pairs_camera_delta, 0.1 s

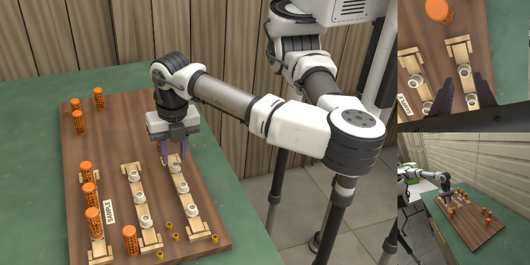R -57 54 932, -1 79 61, 95 -18 25, 34. Base. Camera 702, 0 -79 -62

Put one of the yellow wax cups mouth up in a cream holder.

position x=-2 y=+3 z=-41 rotation rx=+0.0 ry=+2.0 rz=+1.6 grip=-7 | base forward=+0 left=+0 turn_left=+0.0
